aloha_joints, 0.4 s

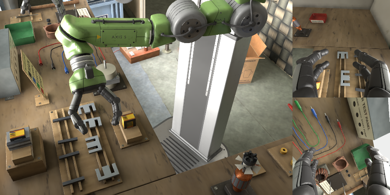R joints 42 -29 88 67 122 151 119, 392 -455 173, 19 -8 -98, 73 -65 19, 126, tips 18 -74 147, 18 74 147, -18 74 147, -18 -74 147. L joints -29 -8 85 20 85 128 -44, 544 153 142, 24 71 -66, 95 -33 0, 65, tips 18 41 147, 18 -41 147, -18 -41 147, -18 41 147. Torso joints 743. Base. Camera 778 605 695, -48 -55 -68, -76 65 0
[-0.508, -0.144, 1.492, 0.340, 1.490, 2.226, -0.763, 0.52, 0.018, 0.041, 0.147, 0.018, -0.041, 0.147, -0.018, -0.041, 0.147, -0.018, 0.041, 0.147, 0.741, -0.511, 1.528, 1.171, 2.135, 2.629, 2.073, 1.00, 0.018, -0.074, 0.147, 0.018, 0.074, 0.147, -0.018, 0.074, 0.147, -0.018, -0.074, 0.147, 0.743, 0.000, 0.000, 0.000]

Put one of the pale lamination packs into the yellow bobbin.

[-0.507, -0.158, 1.502, 0.347, 1.489, 2.225, -0.764, 0.52, 0.018, 0.041, 0.147, 0.018, -0.041, 0.147, -0.018, -0.041, 0.147, -0.018, 0.041, 0.147, 0.743, -0.522, 1.533, 1.179, 2.134, 2.632, 2.070, 1.00, 0.018, -0.074, 0.147, 0.018, 0.074, 0.147, -0.018, 0.074, 0.147, -0.018, -0.074, 0.147, 0.743, 0.020, -0.007, -0.006]
